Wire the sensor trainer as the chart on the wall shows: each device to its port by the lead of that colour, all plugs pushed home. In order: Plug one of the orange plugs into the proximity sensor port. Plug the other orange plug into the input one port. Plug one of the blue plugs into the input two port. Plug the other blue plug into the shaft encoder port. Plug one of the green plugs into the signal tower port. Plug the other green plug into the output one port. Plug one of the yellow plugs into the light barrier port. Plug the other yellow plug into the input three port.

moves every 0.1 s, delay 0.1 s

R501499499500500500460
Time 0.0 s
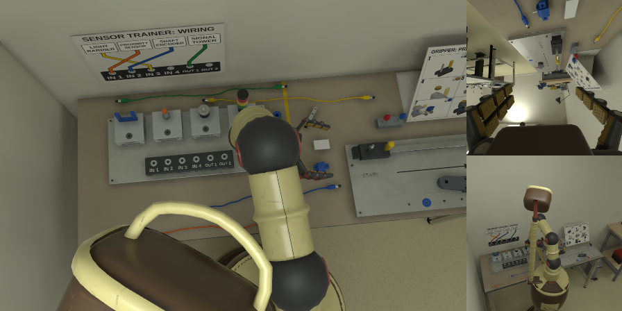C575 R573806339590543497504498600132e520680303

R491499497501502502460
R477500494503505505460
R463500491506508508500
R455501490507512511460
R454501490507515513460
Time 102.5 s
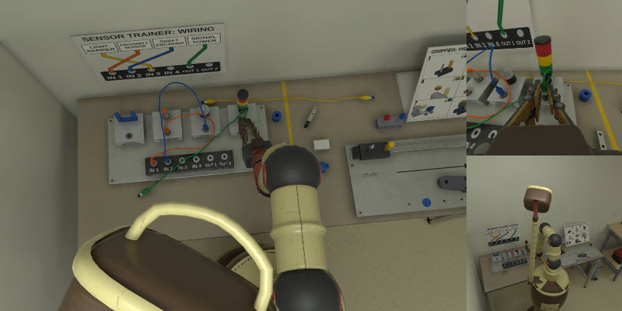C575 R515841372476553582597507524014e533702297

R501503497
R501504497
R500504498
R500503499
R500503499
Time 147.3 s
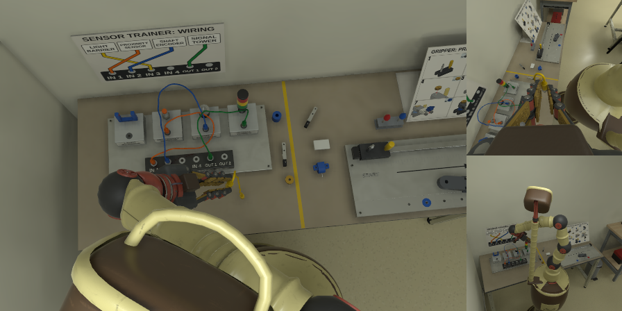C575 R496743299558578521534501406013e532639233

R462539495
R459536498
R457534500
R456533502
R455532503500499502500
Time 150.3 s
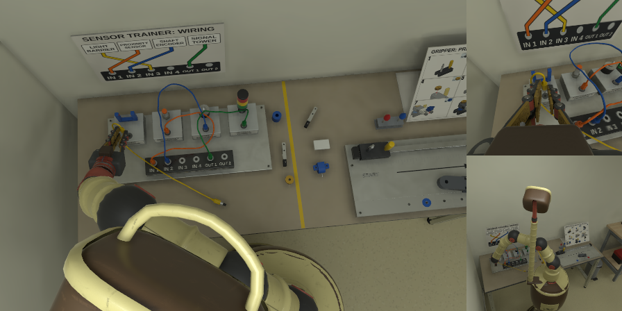C575 R415833358504564577600500496013e459699277

R501513502
R502503500
hold
hold
hold
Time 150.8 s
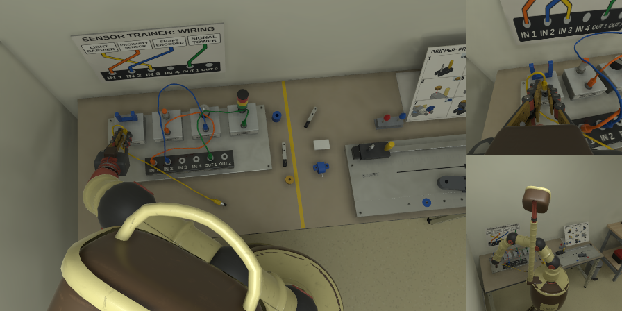C575 R415841360503564577600500497013e457705279

hold
hold
R501497499
hold
hold
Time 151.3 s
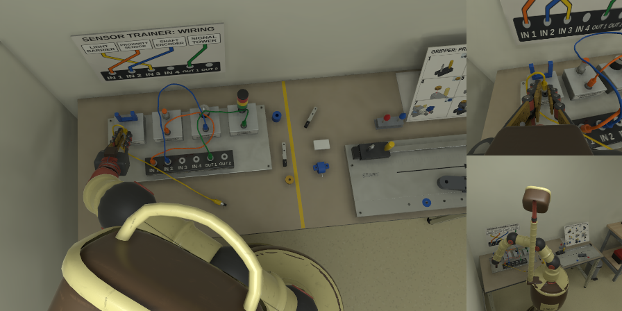C575 R415841360503564577600500497013e457705280

hold
hold
R501500499
R502502498
R502503498501501501500
R502503498
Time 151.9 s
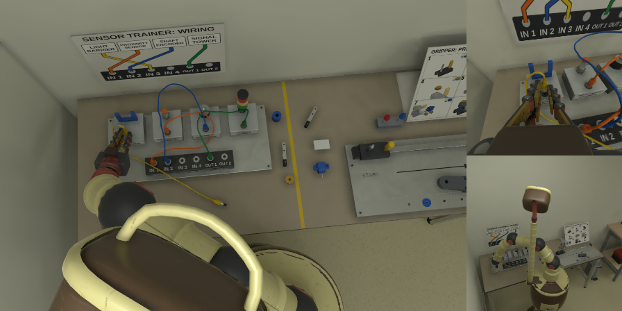C575 R415842360503564577600500496013e457706280

R501503498
R501503498
R501503499
R501504499
R501504498
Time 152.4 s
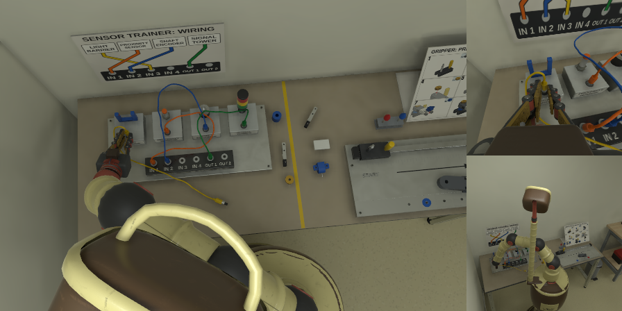C575 R415844360503563577600501496013e457708280

R502505498
R502507498
R503507498
R503508498
R503510498
